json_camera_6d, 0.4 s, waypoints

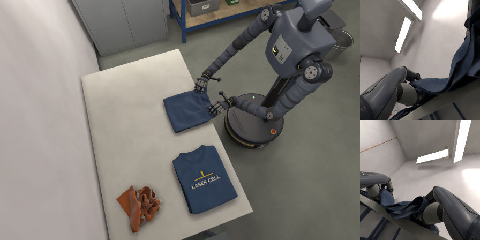R 146 -193 1509, -34 92 -20, -11 -25 -96, 2, tips 15 35 126, 21 53 126, 1 51 126, -13 48 122, -28 49 110. L 201 -54 1439, -77 63 -4, 20 31 93, 2, tips 18 -39 123, 29 -55 125, 5 -58 125, -13 -53 122, -28 -54 110. Base. Camera 2113, -4 -43 -90
{"right": {"position": [0.146, -0.193, 1.509], "rotation": [0.934, 0.307, -0.185, -0.108, -0.251, -0.962], "gripper": 0.002, "thumb": [0.015, 0.035, 0.126], "index": [0.021, 0.053, 0.126], "middle": [0.001, 0.051, 0.126], "ring": [-0.013, 0.048, 0.122], "little": [-0.028, 0.049, 0.110]}, "left": {"position": [0.201, -0.054, 1.439], "rotation": [-0.602, -0.710, 0.366, 0.203, 0.307, 0.930], "gripper": 0.002, "thumb": [0.018, -0.039, 0.123], "index": [0.029, -0.055, 0.125], "middle": [0.005, -0.058, 0.125], "ring": [-0.013, -0.053, 0.122], "little": [-0.028, -0.054, 0.110]}, "base": [0.000, 0.000, 0.000]}

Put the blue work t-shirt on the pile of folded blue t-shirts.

{"right": {"position": [0.146, -0.194, 1.507], "rotation": [0.934, 0.306, -0.186, -0.111, -0.248, -0.962], "gripper": 0.000, "thumb": [0.020, 0.080, 0.103], "index": [0.019, 0.028, 0.115], "middle": [0.005, 0.038, 0.119], "ring": [-0.013, 0.048, 0.122], "little": [-0.028, 0.049, 0.110]}, "left": {"position": [0.201, -0.054, 1.437], "rotation": [-0.602, -0.710, 0.365, 0.206, 0.304, 0.930], "gripper": 0.000, "thumb": [0.020, -0.073, 0.105], "index": [0.020, -0.037, 0.117], "middle": [0.005, -0.046, 0.120], "ring": [-0.013, -0.051, 0.121], "little": [-0.027, -0.053, 0.110]}, "base": [0.000, 0.000, 0.000]}
